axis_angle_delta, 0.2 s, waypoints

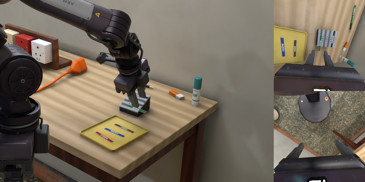R 304 49 159, 0 0 -100, 0 100 0, 110. L 569 563 72, 27 33 -90, 59 69 43, 30. Camera 398 -514 592, 14 90 -41, 99 -13 5

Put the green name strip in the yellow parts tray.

right position: 0.0 0.0 -0.9; rotation: 0.47 -0.88 0.02 0.1
left position: 0.0 0.0 0.0; rotation: 0.16 0.98 -0.14 0.1
